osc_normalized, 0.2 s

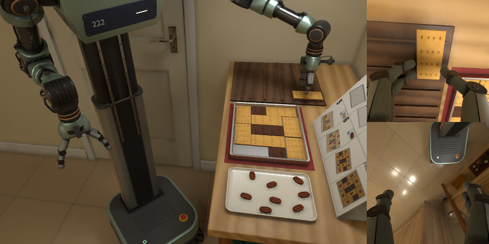R 202 -240 98, 0 0 -100, 0 100 0, 126, tips 0 -75 146, 12 74 147, -12 74 147. L 339 657 61, 0 0 -100, 72 -70 0, 46, tips 0 32 145, 12 -31 146, -12 -30 146. Base. Camera 940 -309 728, -67 40 -62, 55 83 -6

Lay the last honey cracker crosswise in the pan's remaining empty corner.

[-0.002, 0.000, 0.000, 0.000, 0.000, 0.000, -1.00, 0.000, 0.000, 0.000, 0.000, 0.000, 0.000, 0.000, 0.000, 0.000, 0.047, 0.039, -0.060, 0.000, 0.000, 0.000, 0.27, 0.000, 0.000, 0.000, 0.000, 0.000, 0.000, 0.000, 0.000, 0.000, 0.000, 0.000, 0.000]
